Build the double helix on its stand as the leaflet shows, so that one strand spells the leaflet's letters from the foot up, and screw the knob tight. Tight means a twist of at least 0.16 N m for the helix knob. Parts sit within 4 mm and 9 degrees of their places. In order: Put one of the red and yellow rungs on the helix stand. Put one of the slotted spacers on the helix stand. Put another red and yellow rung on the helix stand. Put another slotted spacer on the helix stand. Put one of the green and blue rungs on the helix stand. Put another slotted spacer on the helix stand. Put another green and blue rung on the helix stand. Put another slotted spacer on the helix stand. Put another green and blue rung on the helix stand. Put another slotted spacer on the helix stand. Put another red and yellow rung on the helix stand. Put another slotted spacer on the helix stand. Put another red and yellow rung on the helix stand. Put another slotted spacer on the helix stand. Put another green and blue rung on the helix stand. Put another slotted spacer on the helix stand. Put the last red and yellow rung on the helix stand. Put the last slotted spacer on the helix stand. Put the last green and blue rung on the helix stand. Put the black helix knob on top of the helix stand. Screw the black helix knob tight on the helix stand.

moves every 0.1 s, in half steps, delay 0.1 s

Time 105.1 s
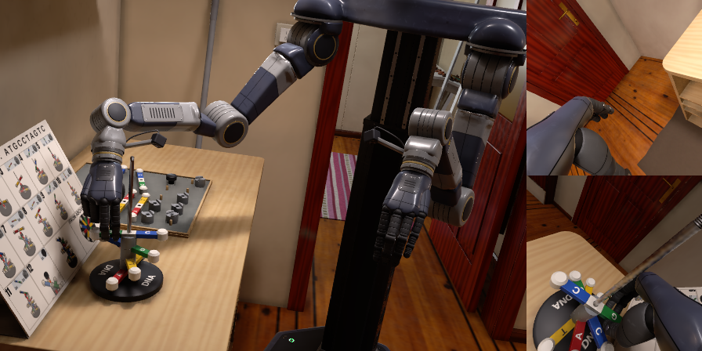C521 R442634510505600498512497401013t515532624i524561625m506560625r490543556l478542551e490594587 L574614489500600500541500591096t515512623i521394624m504394625r487393622l472396602e624615554

Rt500494500i500507500m500506500r500498504l501498502
Ri500505500m500505500r500499504l501498505
Rr500498507l500499504
Rl500499503
Rm501501500r500500504l500500502
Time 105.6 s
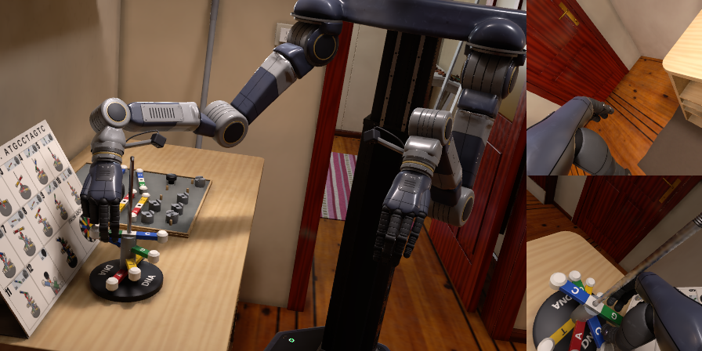C521 R441634510505600498512497401027t515526624i524568625m506567625r490541560l479540555e490594587 L574614489500600500541500591096t515512623i521394624m504394625r487393622l472396602e624615554

Rr500500502
Rr500500502l500500502
hold
Rr500500502l500500502
R502496501
R496480502e486490501
R492466506l501500501
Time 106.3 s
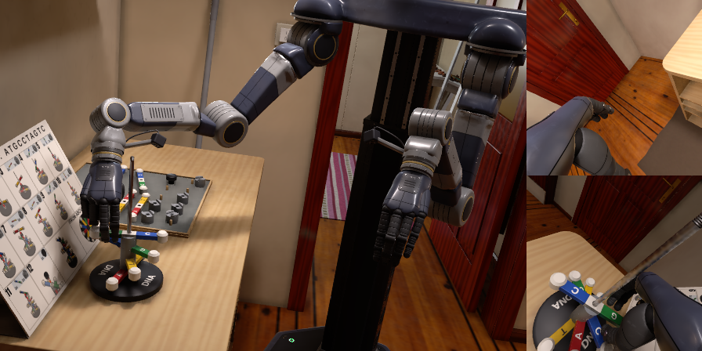C521 R441634510505600498512497401028t515525624i524568625m507568625r490541566l478539559e490594587 L574614489500600500541500591096t515512623i521394624m504394625r487393622l472396602e624615554

R496464530501510498500
R502472551500524497500
R505486554500542497500
R508498546499556494500
R510504537499562494500
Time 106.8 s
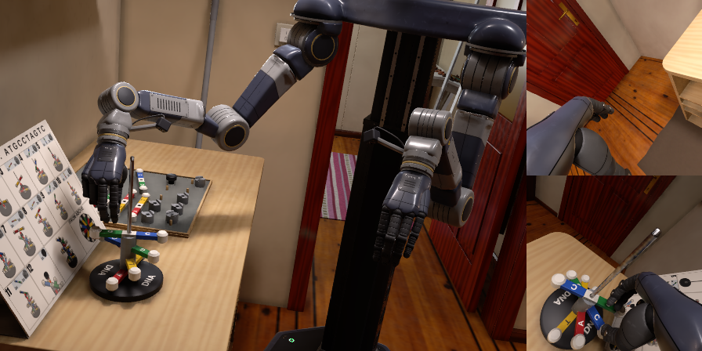C521 R440627519506600496493497400028t515525624i524568625m507568625r490541566l479539560e492599594 L574614489500600500541500591096t515512623i521394624m504394625r487393622l472396602e624616554

R510506532499562494500
R508506530499562494500
R509504533498562493500i500501500
R509504533497562495500
R509504533497560497500t500499500m500501500
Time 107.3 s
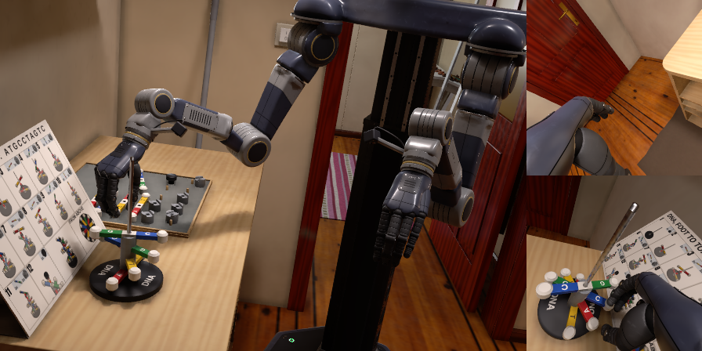C521 R442629528508599490437498422028t515525624i524568625m507568625r490541566l479539560e507610600 L574614489500600500541500591096t515512623i521394624m504394625r487393622l472396602e624615554

R510504532497560497500
R510504532495562496500t500498500i500501500m500502500
R510504532495562496500
R510504532497562497500
R510506532496562499500
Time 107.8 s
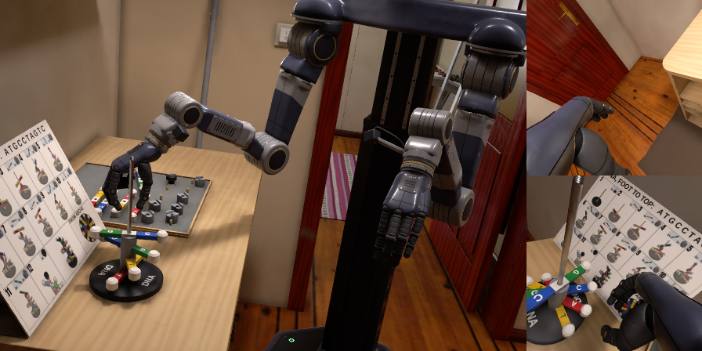C521 R444630537503598482404498471031t515524624i524570625m507570625r490541566l479539560e519615603 L574614489500600500541500591096t515512623i521394624m504394625r487393622l472396602e624615554

R510506532494562501500t500499500i500501500m500501500
R510504532494562501500
R510504532496562499500i500502500
R510504532494562501500
R510506532494562501500t500499500m500501500
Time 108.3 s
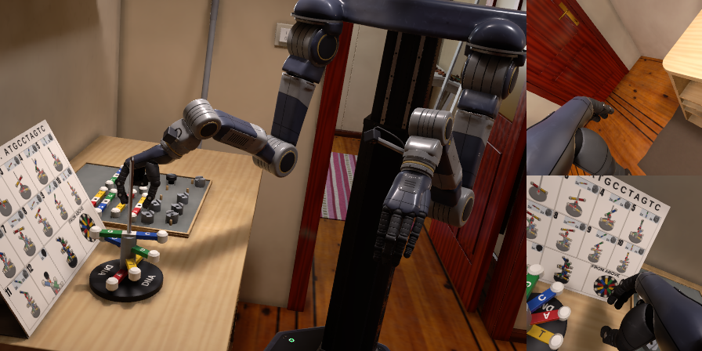C521 R446632545493597479403498525033t515523624i524571625m507571625r490541566l479539560e524616603 L574614489500600500541500591096t515512623i521394624m504394625r487393622l472396602e624615554

R510506532496562502500
R510504529497562503500t501498500i500501500
R510504529495562503500e481492479
R510504529496562505500m500501500
R508506530497562503500t500499500
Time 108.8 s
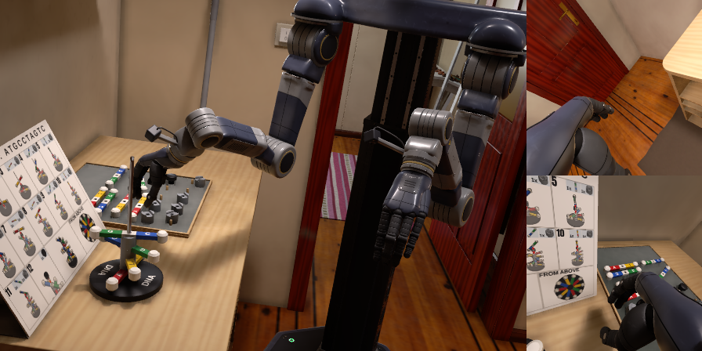C521 R448633554478596483435499576036t515522624i524572625m507572625r490541566l479539560e522615599 L574614489500600500541500591096t515512623i521394624m504394625r487393622l472396602e624616554

R510506529497562503500i500501500m500501500
R509504526499556504500
R506500524499548504500e500488466
R505502522499546504500t500499500i500501500m500501500e520486449
R506504524499550504500e530482433
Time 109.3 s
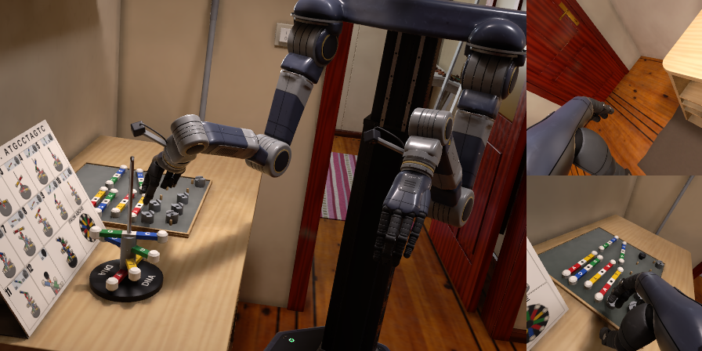C521 R450635562467594497490500600038t515520624i524574625m507573625r490541566l479539560e519612591 L574614489500600500541500591096t515512623i521394624m504394625r487393622l472396602e624615554

R510508529501552506500e526476431
R512514539502552504500e520478449
R511520549500546503500e510486469
R509524549500528503500e513498490
R508522540e516504503
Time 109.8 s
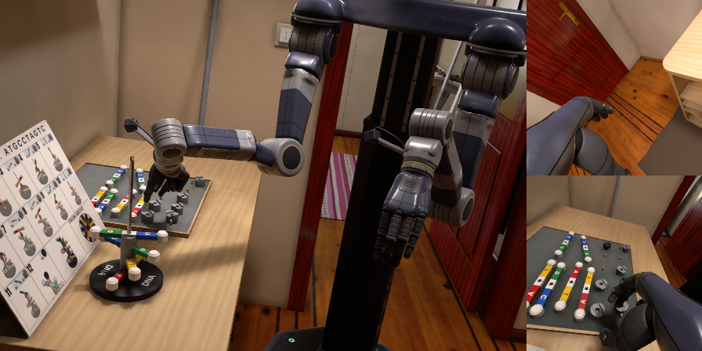C521 R452638571465593512534500594039t515520624i524574625m507574625r490541566l479539560e525607576 L574614489500600500541500591096t515512623i521394624m504394625r487393622l472396602e624615554

R506512524e512504505
R504504508500500500500
hold
hold
hold
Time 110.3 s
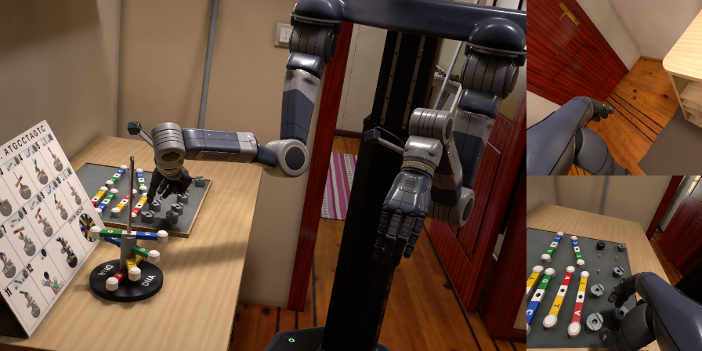C521 R453642578466593515541500591039t515520624i524574625m507574625r490541566l479539560e528608577 L574614489500600500541500591096t515512623i521394624m504394625r487393622l472396602e624615554

hold
R500498503
R499500502
hold
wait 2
R493512505e499496492
